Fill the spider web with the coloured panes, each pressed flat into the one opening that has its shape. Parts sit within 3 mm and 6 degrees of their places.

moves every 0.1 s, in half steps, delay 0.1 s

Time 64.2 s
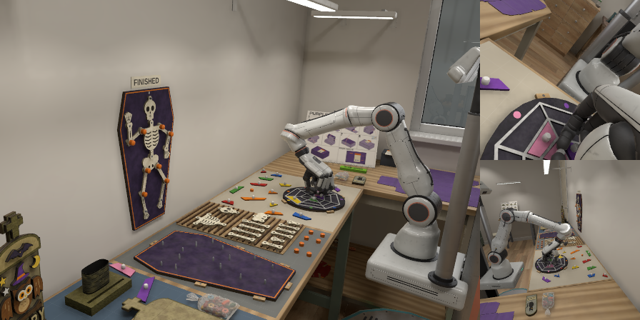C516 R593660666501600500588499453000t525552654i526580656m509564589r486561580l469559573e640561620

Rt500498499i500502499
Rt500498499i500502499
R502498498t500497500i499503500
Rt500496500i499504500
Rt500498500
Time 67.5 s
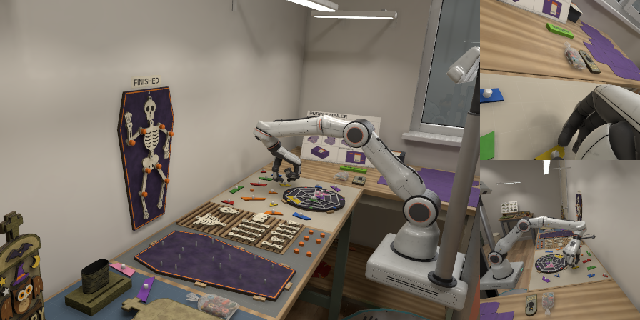C516 R561659700501600500595499532006t524547654i525587657m509562605r486557594l470555585e618580630

R500510500t500502499i500498499m500500499r499500500l500500499
R500506500t499500500i500499500m500500502r500500501l500500501
hold
Rt500502500i500497499m500500498r500500497l501501498
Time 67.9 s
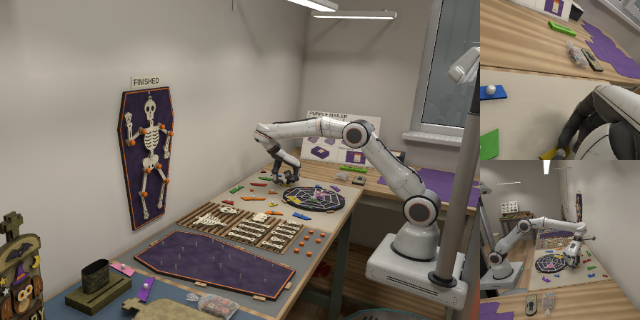C516 R561662700501600500595499532004t524548654i525585656m509562605r486557593l470555584e617581630

Rt500501501i500499501m500500501r500500501l501500500
Rt500504501i500496501m500500501r500500501l500500501
Rt500504501i500496501
Rt500504500i501494500
Rt500499499i500497499
Rt500501498m500500499r500500499l501500499
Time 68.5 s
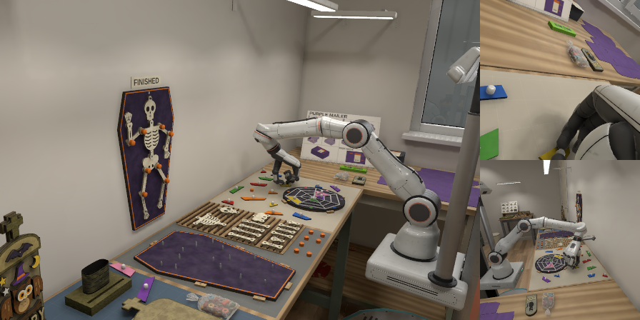C516 R561662700501600500595499532000t524552655i526582658m509561605r486557594l470556585e618580630

Rt501504497i501496497m500500496r500500496l501500496
Rm500499495
Rt501505499i501496498m500500495r500500496l501501496
Rm500500495r500500496l501501496
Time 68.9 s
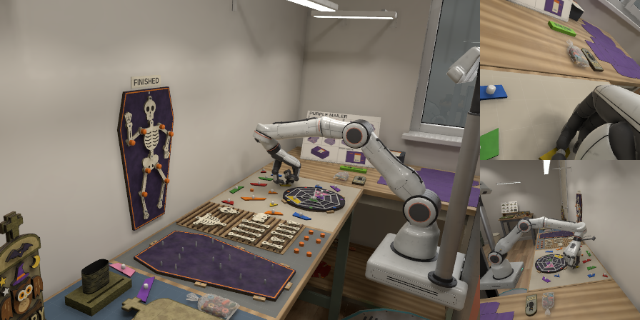C516 R561662700501600500595499532000t525552654i526580656m509561602r486557590l470556582e618581630

Rm500500495r500500496
Rm500500496r500501496l500501497
R502494500t500504498m500500496r500501496l500501497
R502486500m500500496r499501496l500501497
